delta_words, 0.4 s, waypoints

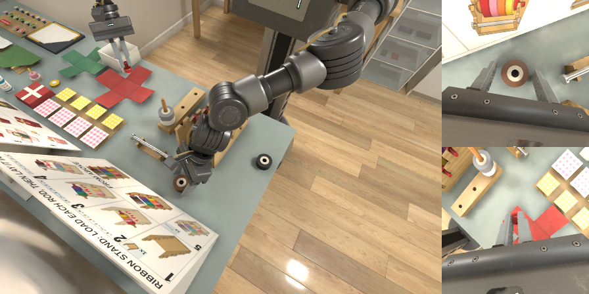R -286 455 598, 19 89 -41, -91 0 -42, 10. L -94 592 254, -41 89 -19, -42 0 91, 66. Camera 1437, 3 84 53, 100 -3 0

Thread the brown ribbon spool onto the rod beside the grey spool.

R right 0 close 10 L down 4 tipaway 0 close 28
